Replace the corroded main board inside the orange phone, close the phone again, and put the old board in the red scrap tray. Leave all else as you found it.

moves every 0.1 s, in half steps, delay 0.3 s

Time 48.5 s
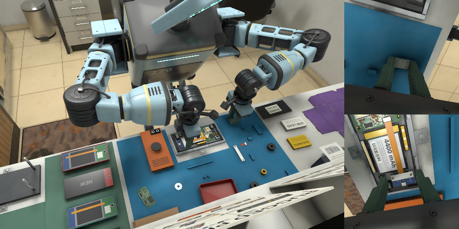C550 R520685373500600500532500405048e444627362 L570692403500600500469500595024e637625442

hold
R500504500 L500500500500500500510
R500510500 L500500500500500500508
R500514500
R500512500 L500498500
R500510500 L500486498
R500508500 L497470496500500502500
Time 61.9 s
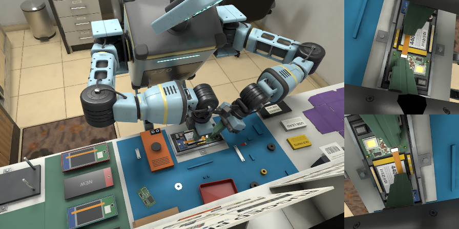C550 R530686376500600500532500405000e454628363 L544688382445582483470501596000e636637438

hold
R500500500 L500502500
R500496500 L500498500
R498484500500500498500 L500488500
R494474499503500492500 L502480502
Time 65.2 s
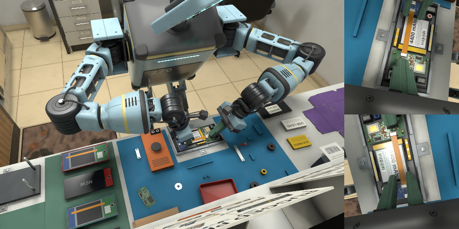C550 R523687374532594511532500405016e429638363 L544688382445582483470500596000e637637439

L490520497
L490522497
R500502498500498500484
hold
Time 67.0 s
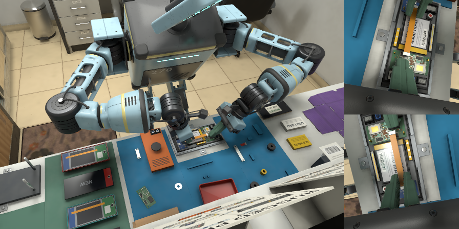C550 R523685374533594511533500406009e428638363 L544688382445582482470501595000e636638438

hold
hold
R497504496
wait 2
R499500496
hold
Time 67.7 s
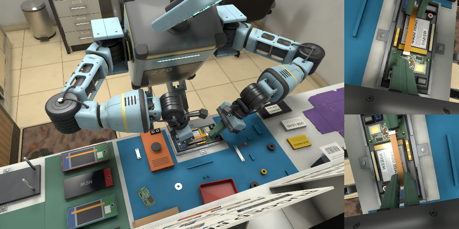C550 R523685374533594511533500406009e428638363 L544688382445582482470501595000e636638438

R499498496 L492520497
R495490493 L494510499
R490480483 L498500500
R474478459 L500488500502500500500
R461484437 L498476502501500496500e495476495
R451492424 L496472503504500485500
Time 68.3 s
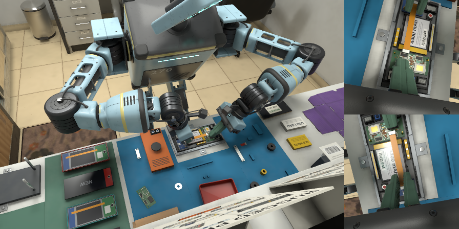C550 R522683372533594511533500406009e427637364 L544688382446582483470500596000e636638438

R447498421e463502511 L497474505507500477540
R446502417e469498510 L497482506510500472540
R448506418 L497492506512500468540
R451520424 L495498507511500466540
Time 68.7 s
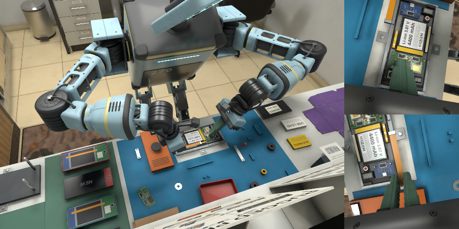C550 R512680357533594511533500406009e419637366 L544683383454588485470500595006e634631435

R456536433 L495500507510500468540
R472546455 L497502506510500468500
R487546478 L497506506512500468500e444464459
R495536495 L497512506510500470500
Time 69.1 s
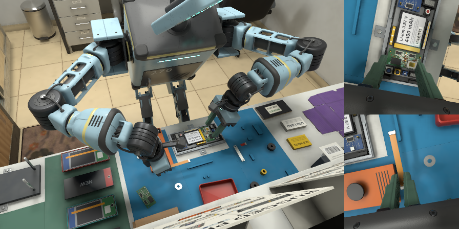C550 R502684341533594512533500406009e415639367 L543681384476597492470500595064e625623426

R498522498 L497518506507500475500
L499522504504500485500
L500524502
L500516500
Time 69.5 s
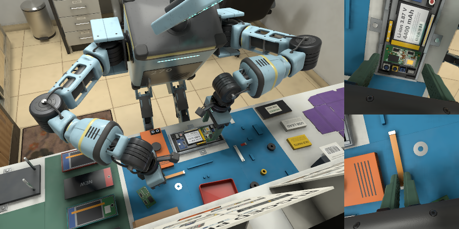C550 R500692338533594511533500406009e414643368 L542684385498600499470500595075e614617418

hold
hold
hold
hold
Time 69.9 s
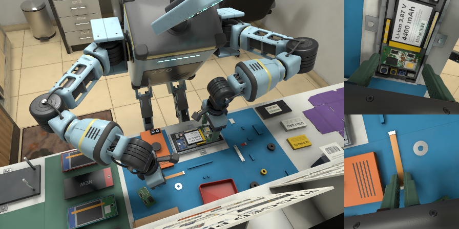C550 R500692338533594511533500406009e414643368 L542687386500600500470500595075e613618417

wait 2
R500504500500500500510 L500506498500502500500
R500504500500500500507 L500512498
L500514498
R502500500 L500512498
R500488500 L500510500
R500470500 L500508500
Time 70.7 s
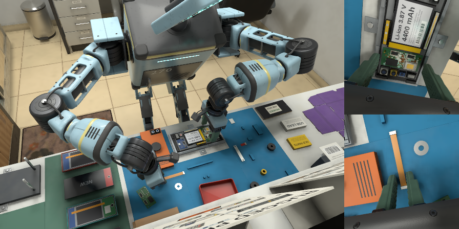C550 R500692338533594511533499406016e414643368 L542688385500600500471500596075e613619417

R497444496500498502500e504468497
R493428491497494506540 L500502500500500500460
R483430480494488513540 L500500500500500500460
R474444471492482517540 L500500500500500500460e498494500
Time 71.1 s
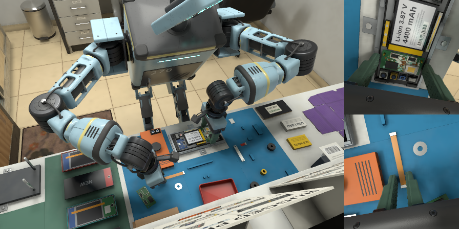C550 R500687338532594511533500406016e414640367 L542690385500600500471500596075e613620416

R469468466491480519540 L500500500500500500490e498494500
R467488464489478522530 L500500500500500500490e498494500
R465500463489478522500 L500500500502500500490
R466504462489478520500 L500500500
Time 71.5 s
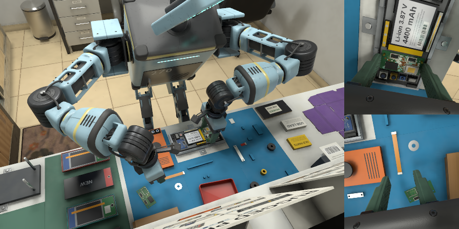C550 R495674333522597509543499410054e418632366 L542690385500600500471500596069e613620416

R471512468488480518500 L500500500500500500500
R479518477492486515500
R486522488495492509500
R495522495
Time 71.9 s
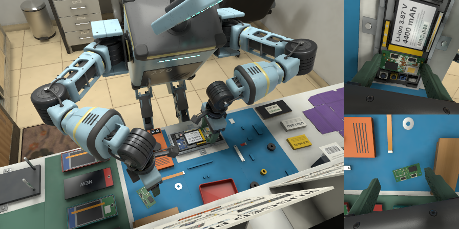C550 R488674325506600503557499418077e422630365 L542690385500600501471499596069e612619416

R500514498
R500506500
hold
hold
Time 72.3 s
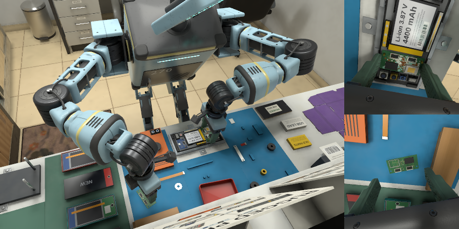C550 R486678322500600500561500421077e422631365 L542690385500600500471500596069e612619416

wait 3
R502500502
hold
R500498502
hold
hold
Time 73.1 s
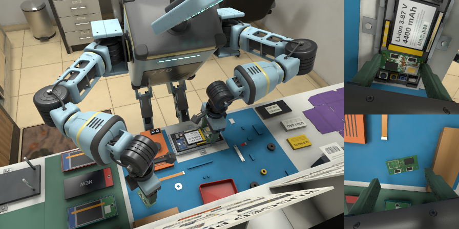C550 R486679323501600500561500421077e422631365 L542690385500600500471500596069e612619416

R502510500500502500500 L500492500
R504522497 L502480502
R504538497500502502500 L510466503
R502548500 L525460507
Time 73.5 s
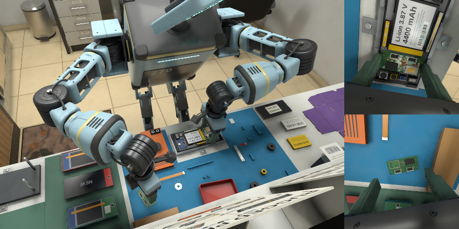C550 R486678323501600500561500421077e422632365 L542690385500600500471500596069e612619416

R502542502e498512500 L553468517
R500528500 L576486524
R502512500 L580512525
L568536523e551522545
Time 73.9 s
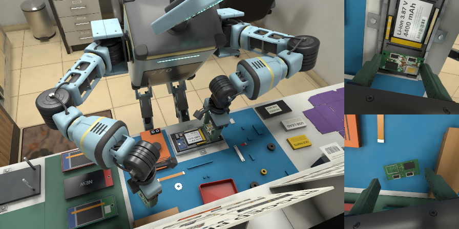C550 R487687323500600500560500420077e423635365 L546683387500600500471500596069e618616422

L542548514e530520526
L519548505
L506536501
L502522500
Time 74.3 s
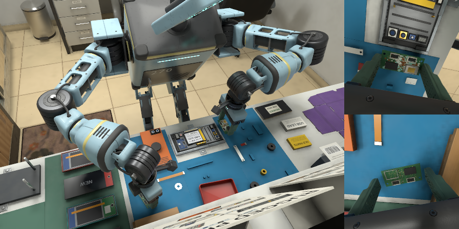C550 R487689323500600500560500420077e423636365 L562687391500600500471500596069e629620431

R500500500
hold
hold
L500500500500500500500
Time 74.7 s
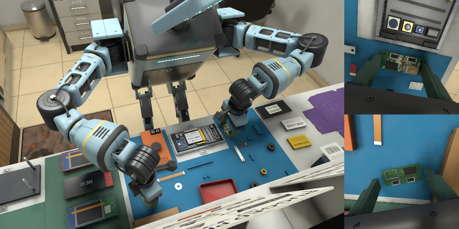C550 R487689323500600500560500420077e423636365 L563693392500600500471500596069e629623431

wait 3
R500506500 L500500500500500500510
R500512498500502500500 L500500500500500500506
R498514498
R500512500 L500498500
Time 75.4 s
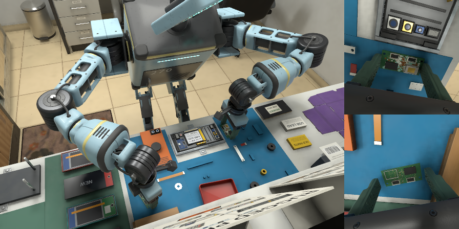C550 R487690322500600500560500420077e423636365 L563693392500600500471501596070e629623431

R500510500 L500488500
R500508500 L500474502502500502500
L505454509
R500506500500500500460 L511444519500500500460
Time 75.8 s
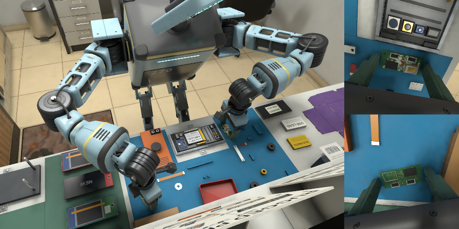C550 R487692322500600500559500419077e423637365 L563693392500600500471501596075e629622431

R500506500500500500460 L521458535500500500460
R498504502502500500460 L527484549500500500464
R498504500502500500490 L526516545e528506541
R498506500500500500490 L519536532e517514524
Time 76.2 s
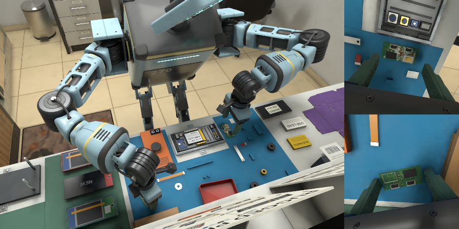C550 R487693322500600499559499420070e422637365 L565683395500600500471500596061e632619437

R498506500500500502490 L508536517e509518509
L503530506e502510500
Le500504498
L500504498
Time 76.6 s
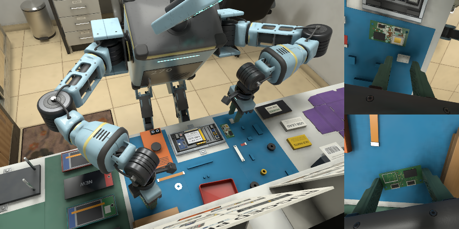C550 R487693322500600499559499420069e422637365 L570687403500600500471500596032e637621443

hold
hold
hold
L502506500500498500500
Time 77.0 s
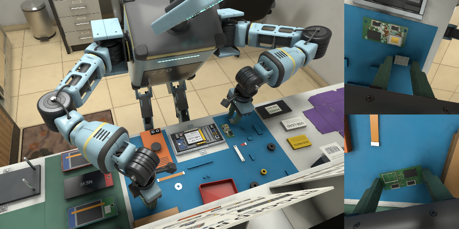C550 R487693322500600499559499420069e422637365 L570690403500600500471500596032e637622442

L502512502
L502514502
L500512500
L500510500
L500508500
hold
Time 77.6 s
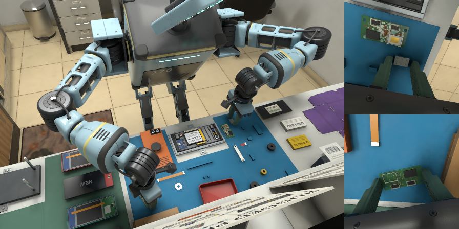C550 R487693322500600499559499420069e422637365 L570692404500600500470500595032e637623442

L500502498
L500502498502500500468
hold
L500502500500500500500
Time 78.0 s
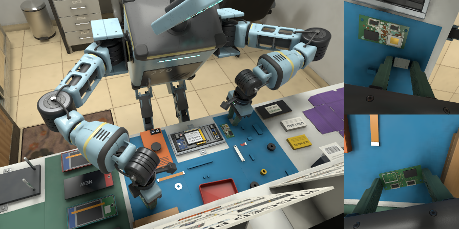C550 R487693322500600499559499420069e422637365 L570693404500600500470500595032e637624442

hold
hold
hold
R500490500
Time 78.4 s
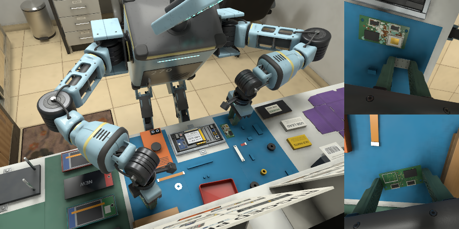C550 R487693322500600499559499420069e422637365 L570693404500600500470500595025e637624442

R502472502
R514452512500502500500
R526446527500504500500
R543456545500506500500e514476498
R555476561502508500500e520478497
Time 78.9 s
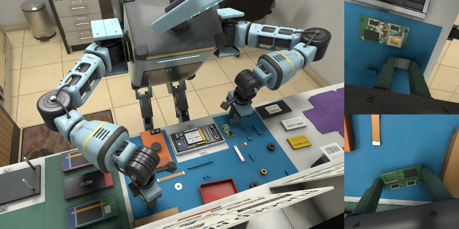C550 R487689323500600500559500419069e423635365 L570693404500600500470500595025e637624442

R562490568502510500500
R564496570500510500500
R564502572500510500500
R564500570500510500500
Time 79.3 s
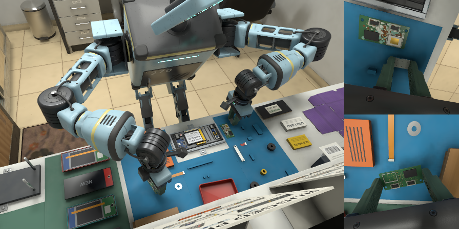C550 R497681333500600500555500416069e427631364 L570693404500600500470500595025e637623442

R564500570502510500500
R564500570502510500500e550492495
R564500570500510500500e556488498
R564500570500510500500e563490499
